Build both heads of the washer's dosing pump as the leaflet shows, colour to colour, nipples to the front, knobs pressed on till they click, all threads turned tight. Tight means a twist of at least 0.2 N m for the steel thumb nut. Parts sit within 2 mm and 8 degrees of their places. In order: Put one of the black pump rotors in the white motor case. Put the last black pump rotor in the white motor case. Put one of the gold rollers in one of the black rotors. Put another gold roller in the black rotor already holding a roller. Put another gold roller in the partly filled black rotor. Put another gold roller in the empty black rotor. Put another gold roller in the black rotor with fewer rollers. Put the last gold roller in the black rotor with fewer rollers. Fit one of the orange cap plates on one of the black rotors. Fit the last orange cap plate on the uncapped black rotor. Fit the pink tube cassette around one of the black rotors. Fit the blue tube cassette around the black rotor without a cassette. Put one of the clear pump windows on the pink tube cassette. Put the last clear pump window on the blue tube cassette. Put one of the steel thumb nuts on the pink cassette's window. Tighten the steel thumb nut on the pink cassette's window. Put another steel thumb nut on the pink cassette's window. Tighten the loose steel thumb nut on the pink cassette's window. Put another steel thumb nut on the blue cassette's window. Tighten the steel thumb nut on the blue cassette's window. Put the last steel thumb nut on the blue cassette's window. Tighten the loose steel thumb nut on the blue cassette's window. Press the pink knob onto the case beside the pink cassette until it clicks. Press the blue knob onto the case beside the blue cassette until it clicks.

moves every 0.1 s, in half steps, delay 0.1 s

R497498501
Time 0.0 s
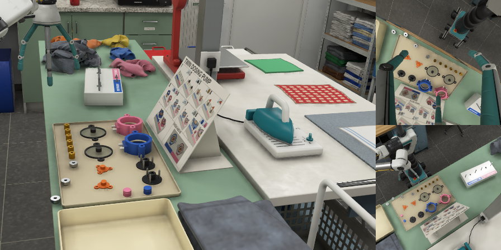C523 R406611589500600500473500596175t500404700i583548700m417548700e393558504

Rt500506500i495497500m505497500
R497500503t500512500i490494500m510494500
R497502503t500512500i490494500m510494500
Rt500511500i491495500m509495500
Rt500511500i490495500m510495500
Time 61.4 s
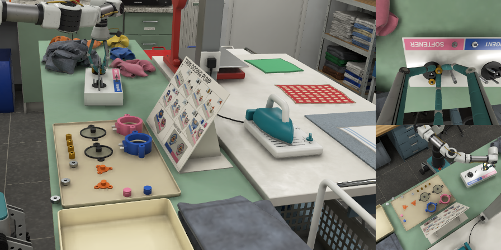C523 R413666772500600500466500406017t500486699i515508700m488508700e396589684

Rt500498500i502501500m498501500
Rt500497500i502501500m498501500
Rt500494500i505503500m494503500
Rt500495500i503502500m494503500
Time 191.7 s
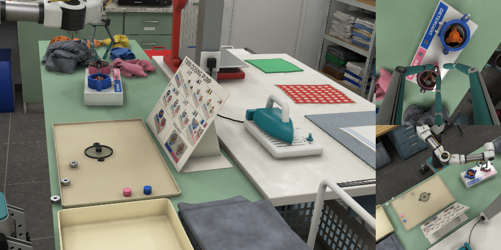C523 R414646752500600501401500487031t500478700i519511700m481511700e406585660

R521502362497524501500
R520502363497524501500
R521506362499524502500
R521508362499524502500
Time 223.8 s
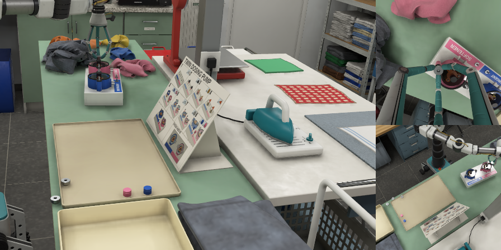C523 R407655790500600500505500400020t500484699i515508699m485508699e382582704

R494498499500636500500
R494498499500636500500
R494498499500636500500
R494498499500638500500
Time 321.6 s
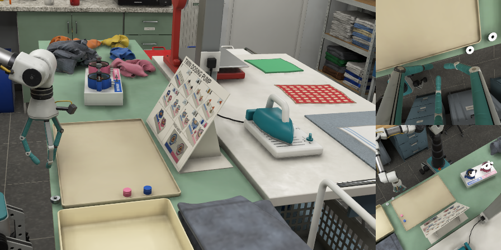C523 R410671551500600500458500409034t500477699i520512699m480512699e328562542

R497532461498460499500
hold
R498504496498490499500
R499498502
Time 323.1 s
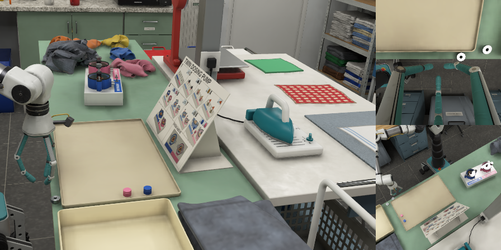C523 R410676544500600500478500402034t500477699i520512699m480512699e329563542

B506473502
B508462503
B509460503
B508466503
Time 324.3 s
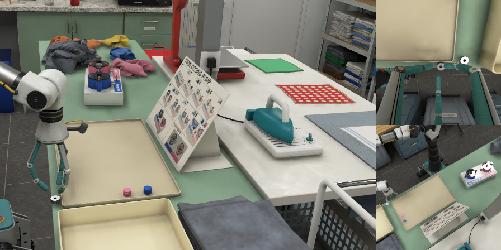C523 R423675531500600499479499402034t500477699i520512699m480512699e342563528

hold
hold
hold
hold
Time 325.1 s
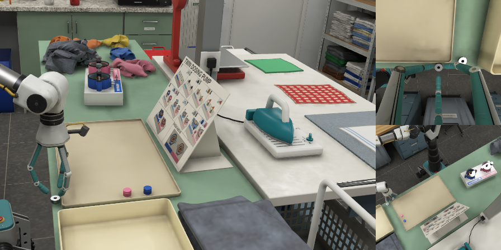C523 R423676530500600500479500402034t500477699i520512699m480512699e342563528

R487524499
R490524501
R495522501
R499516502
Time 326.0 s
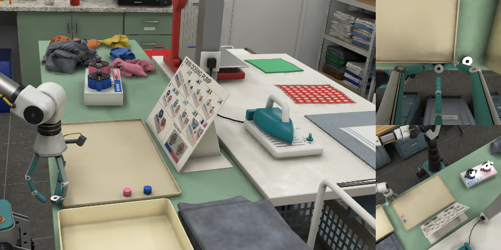C523 R421683530500600500479500402034t500477699i520512699m480512699e343564528

hold
R498496499
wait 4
Rt500504500i497498500m504498500
hold
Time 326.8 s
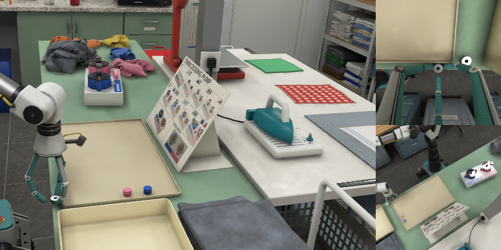C523 R421683529500600500479500402033t500477699i520512699m480512699e343564528

Rt500504500i497498500m504497500
Rt500499500i501500500m504497500
Rm504498500
Rm504498500
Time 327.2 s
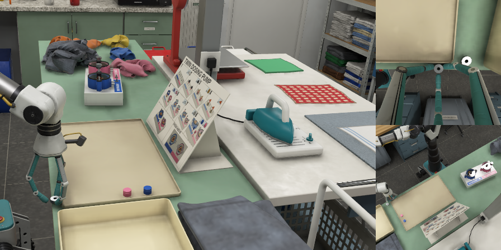C523 R421683529500600500479500402026t500479699i519511699m486508699e343564528

Rm504498500
Rm504498500
Rm504498500
Rm504497500
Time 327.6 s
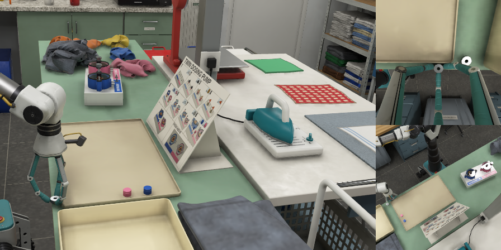C523 R421683529500600500479500402024t500479699i519511699m490506699e343564528

Rm504497500
Rm500499500
Rt500503499i495497499m505497498
Rt500504499
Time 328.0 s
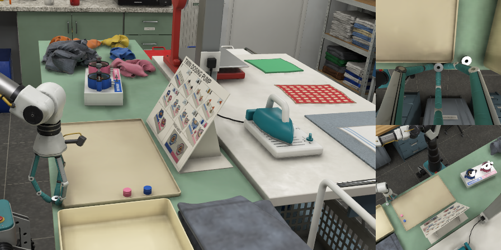C523 R421683529500600500479500402022t500479699i519511699m492504700e343564528

R500484504500498500500i495497499m506497498
R499462506500496500500t500504499i495497498m507497497
R499442525500488500500t500505499i494496498m508496497
R499436556500478500500t500506498i493495497m509495496
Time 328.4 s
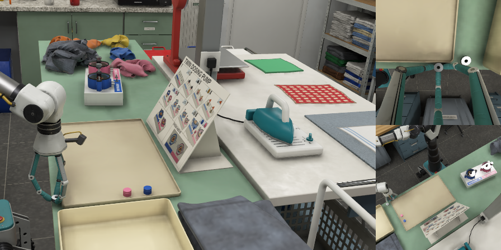C523 R421680529500600500480500402018t500480699i517510699m494503699e342563528

R499442591500470500500m507496497e496496500
R498448616500466500500t500505499i493496498m506497498e504502500
R498456632500464500500e515506502
R498460639500462500500i493495498e526508504
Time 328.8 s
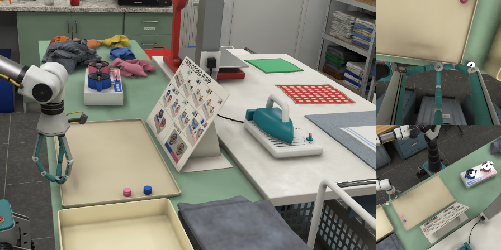C523 R421670544500600500497500400017t500481699i517510699m495503699e341561528

R499464642500462500500e536514506
R499466642500464500500
R499468642502464501500
R497470641502464501500
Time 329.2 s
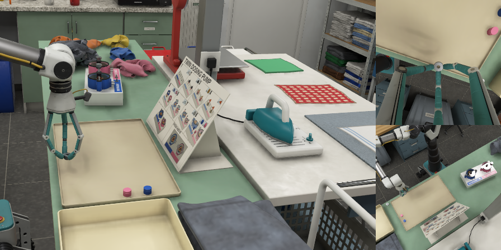C523 R422664568501600499519499402017t500481699i517510699m495503699e347564529

R497472641501462503500
R496474642500462500500
R496474642500462500500
R496476642500464500500
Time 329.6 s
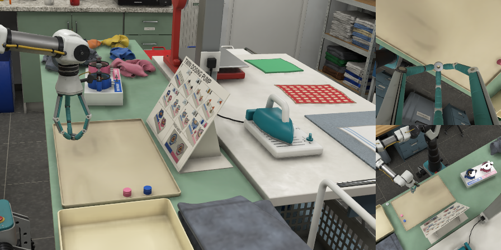C523 R421660591500600499540499408017t500481699i517510699m495503699e360569533

R496476642502464501500
R496478642502464501500
R496478642502464501500
R493478643500462500500e605546574
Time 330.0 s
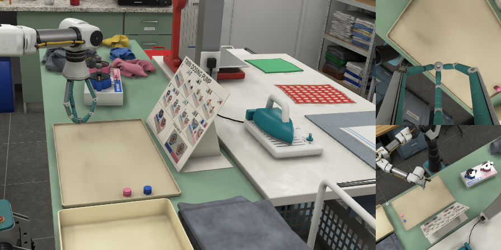C523 R421657615500600500559500419017t500481699i517510699m495503699e378579542

R493478643500462500500
R493478643500462500500
R492480642500464500500
R492482642501464498500i494494498m505496498
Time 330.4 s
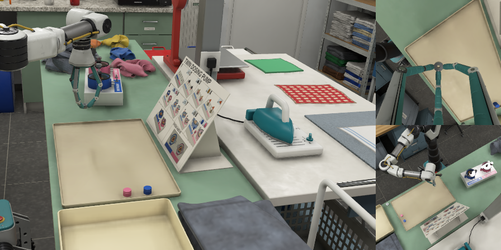C523 R421653640500600500575500434017t500481699i517510699m495503699e397586558

R492482642501464498500
R492482642501462498500
R492482642501462498500
R491484644500464500500e559508631
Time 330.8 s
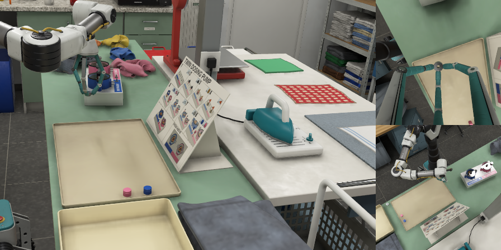C523 R420651664500600500588500452017t500481699i518509699m495503699e411591580

R491484644501464498500
R489486643501464498500
R490486641501462498500
R490488641501462498500
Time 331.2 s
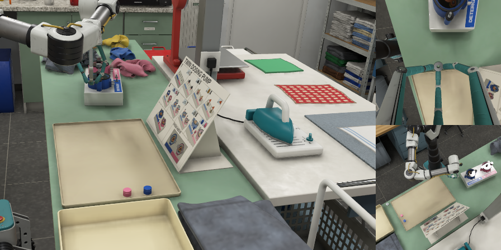C523 R419649688500600500596500472017t500481699i518509699m495503699e419591604

R491490644501462498500
R489492643501464498500
R489492643503464499500
R489494643503464499500t500506498i492495498
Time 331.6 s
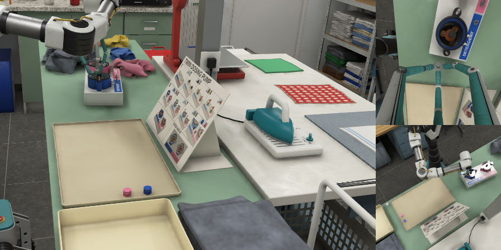C523 R418647712500600499600500494017t500481699i518509699m495503699e420590628

R488498640501464498500t500507497i491494497m506496497
R489504635501462498500t500508498i490494497m507495497
R489512615501462498500i490493496m508495496
R491518588503464499500t500508498
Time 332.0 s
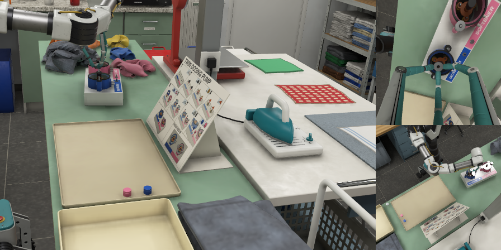C523 R417648736500600499599500515017t500481698i517510699m495503699e416588650

R495518555503472499500
Rt500507498i492494497m506496498
R498504508501492498500t500506499i494495498m503498499
hold
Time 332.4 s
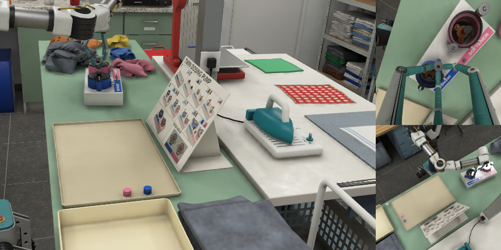C523 R416651745500600500595500530017t500481699i517510699m495503699e414588656

R497498501t500506498
Rm504497498
hold
R502498497
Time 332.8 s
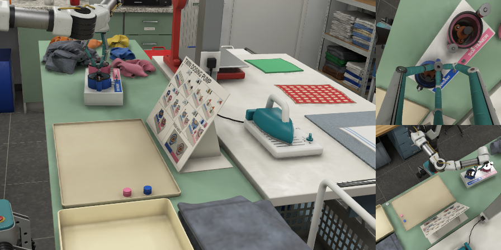C523 R416651745500600500595500531017t500481698i517510699m494503699e414588656

R506500490
hold
hold
R498498499
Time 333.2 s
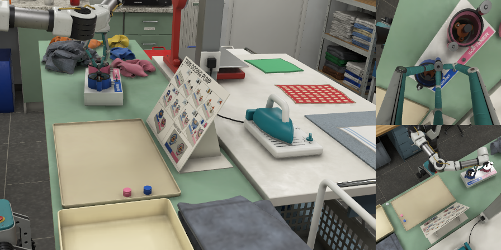C523 R417651744500600500595499531017t500481698i517510699m494503699e415588655

hold
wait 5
R497500501
hold
R497506501
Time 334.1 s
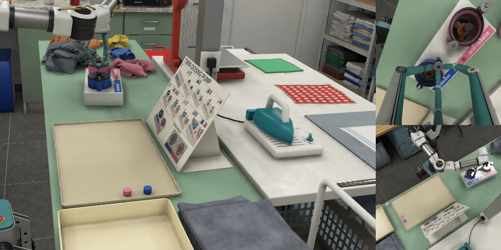C523 R417651744500600500595499531017t500481698i517510699m494503699e415588655

R497510501
Ri493494498m504498499
Ri493493497
Rt500507499i492492497m506496498
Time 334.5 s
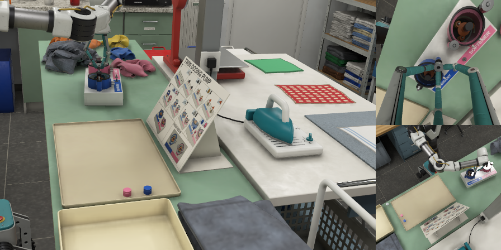C523 R417652743500600500595499531017t500481698i516510699m494503699e415589655

Rt500508498i491491496m508495496
Rt500506498i494493497m504498498
R496498500
R496502500m503498499
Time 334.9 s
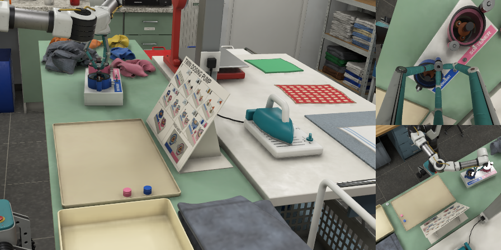C523 R417653744500600500595499531017t500481698i518509698m495503699e415589655

R497508501
R497510501
hold
hold
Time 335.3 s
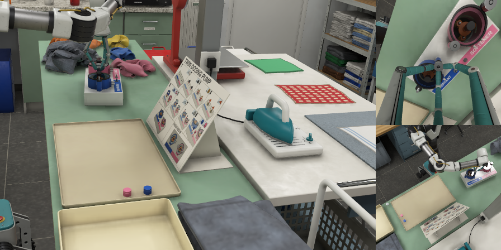C523 R417654744500600500595499531017t500481698i518509698m495503699e415590655

Ri492494498
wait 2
Rt500503500i496497499m501499500
Rt500499500i500500499m500499500
Ri501500500m499500500
Rt500498500i501500500m498501500
Rt500498500i502501500
Rt500497500i502501500m497502500
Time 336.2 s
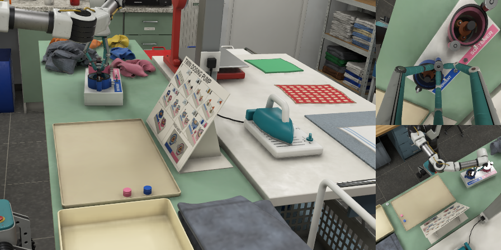C523 R417655744500600500595500531022t500479698i520511699m493504699e415590655

Ri503502500m497502500
Rm493504500
Rt500500501i500501501m489507500
Rt500499501i498499501m490506500
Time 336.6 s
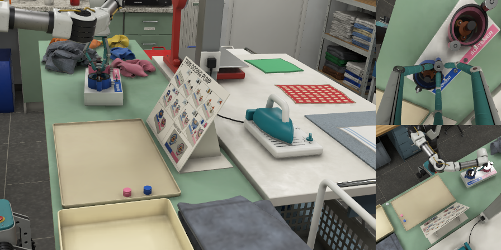C523 R417655744500600500595500531031t500477699i523513699m485509699e415590655

R492498505i498499500
R484496511
R481496516
hold
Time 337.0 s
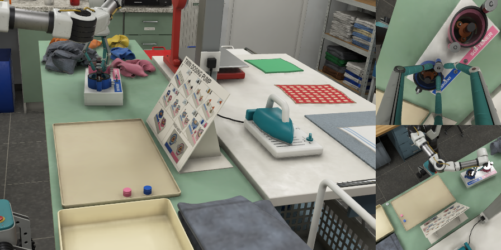C523 R416654745500600500595500531035t500476699i521512699m479512699e414590656

R491498507
hold
hold
Rt500504500i496498500m504498500
hold
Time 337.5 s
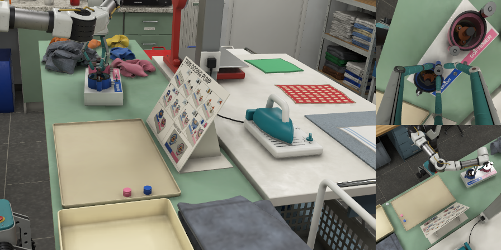C523 R415654746500600500595499531033t500477699i520511699m480512699e414590657

Rt500504500m504498500
Rt500504500i497498500m504497500
Rt500504500i497498500m504497500
Rt500504500i501500500m500499500
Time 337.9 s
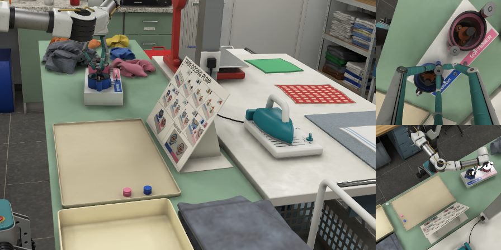C523 R415654746500600500595499531023t500483700i517509699m484509700e414590657

Rt500501500i499499500m502499500
Rt500504498i493496497m508496497
Rt500508497i487493496m513492495
Rt500511496i486492495m515491494
Rt500510497i487493496
Ri487494496
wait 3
R497498501500508500500
R497500501500546500500
R497500501500588500500
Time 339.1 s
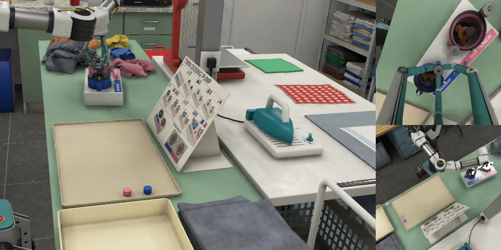C523 R415655746500600500597500524020t500484699i515508699m486509699e414590657

R497500501500622500500
R497498501500634500500
R497498501500638500500i486495496m513490495e495520504
R497498501500640500500t500507498i488497497m510491496
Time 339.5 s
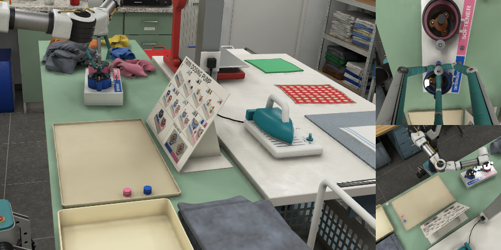C523 R415655746500600500588500453020t500484699i516508699m486509699e414591657

R497500501500640500500t500506498i489498497m509492497
R497498501500640500500
R496498500500638500500t500507498i488497496m510492496
R496498500500638500500t500509498i487496496m511491496
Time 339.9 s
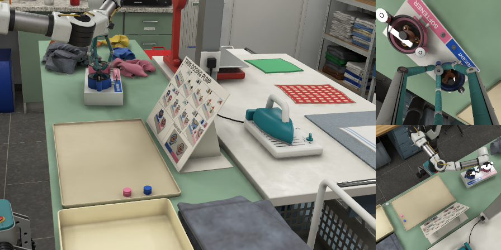C523 R415655746500600500526500403021t500484699i516508699m485508699e413594657

R496500500500638500500t500510497i485496495m513491495
R496500500499638502500e492522505
R496500500499638502500
R496498500497640501500i486496496e495512504
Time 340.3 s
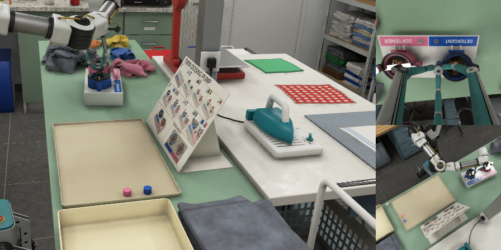C523 R415655746499600500448500414021t500484699i515508699m485508699e412597658

R496498500498640499500e500500500
R496498500498640499500
R496498500500638500500
R495500501500638500500e498506499
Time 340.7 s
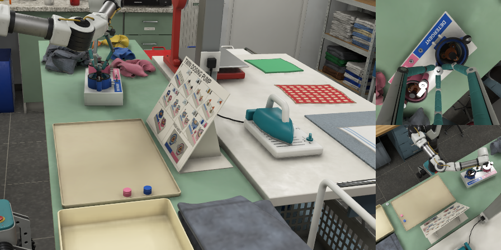C523 R415655746500600500402500479020t500484699i515508699m485508699e412598658

R495500501500638500500e501496498
R495498501500638500500
R495498501500640500500
R495500501500640500500
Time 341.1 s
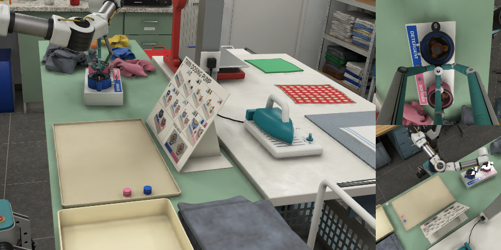C523 R415655746500600501417500556020t500484699i515508699m485508699e412598658

R495498501500640500500
R496498502500630500500
R496498502500594500500
hold
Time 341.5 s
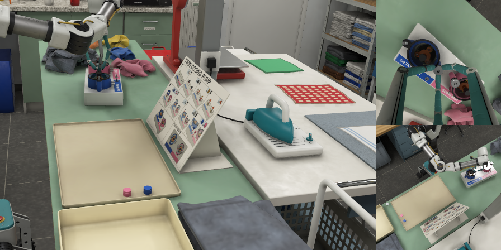C523 R415655746500600501478500598020t500484699i514508699m485508699e411601658

hold
hold
hold
R497498501500492500500t500508498i491497497m511494496
R497498501500478500500t500503499i497499499m504498499
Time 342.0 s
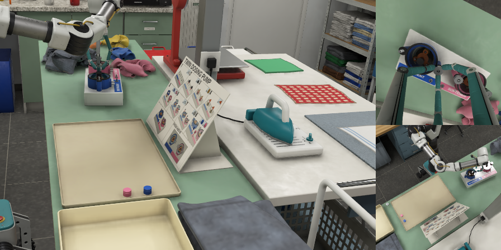C523 R415655746500600500485500599020t500484699i514508699m485508699e411601658

R497498501500442500500t500499500i501500500m499500500
R496498502500406500500t500499500i501500500m499501500
R497498501500378500500t500498500i502501500m499502500
R497498501500368500500t500498500i502501500m499502500
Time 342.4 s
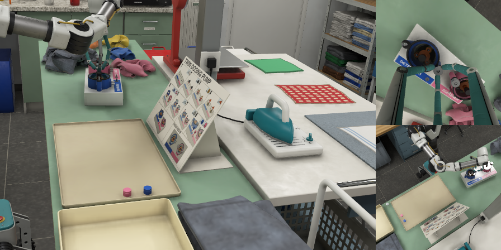C523 R415655746500600500451500587024t500481699i515509699m482508700e411599658

R497498501500364500500t500498500i503501500m498502500
R497498501500364500500i502501500
R497498501500364500500t500498500i502501500m499501500
R497498501500364500500e503490499
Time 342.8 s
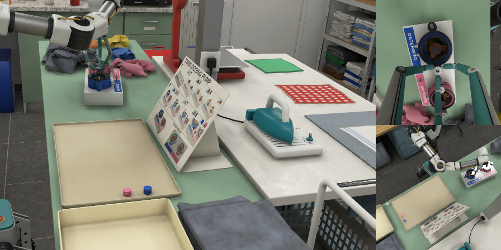C523 R415655746499600500403499526030t500479699i518510699m480510700e412595658

R497498501500364500500
R497498501500364500500m500501500
R497498501500364500500i501501501
R497498501501364498500
